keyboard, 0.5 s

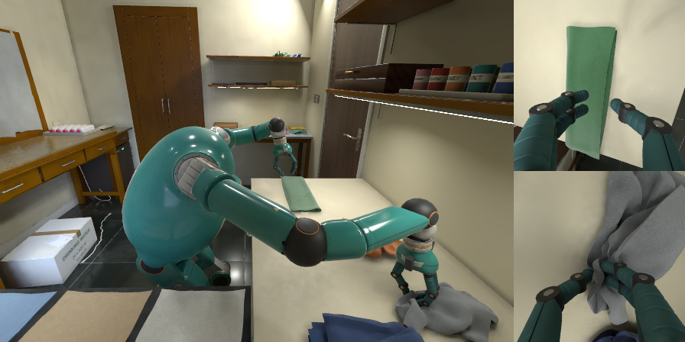R 418 513 454, 15 98 -9, 59 -16 -79, 13, tips 0 -16 147, 12 11 148, -12 16 148. L 154 408 1059, 26 96 -6, -96 25 -8, 31, tips 0 25 145, 12 -23 146, -12 -23 146. Base. Camera 1347, 0 36 93, 100 -1 0

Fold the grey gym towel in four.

R> x12 thumb 0 30 -18 index 0 -23 -13 middle 0 -23 -11 L> x1
